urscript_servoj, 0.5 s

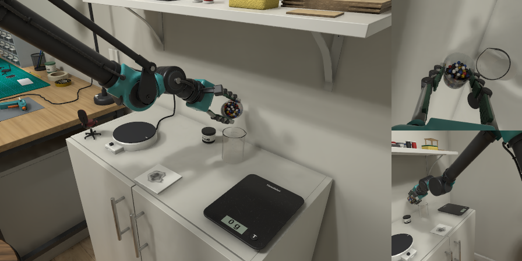R joints 52 26 131 -13 34 -90, 682 -693 143, 41 -73 -54, -49 32 -81, 58. Camera -173 -559 540, 88 -2 -48, -3 -100 -1
servoj([0.9040, 0.4472, 2.2849, -0.2323, 0.5858, -1.5662])
rq_move(128)

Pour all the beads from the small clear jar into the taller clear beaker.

servoj([0.9215, 0.4653, 2.3410, -0.2386, 0.4976, -1.1777])
rq_move(149)
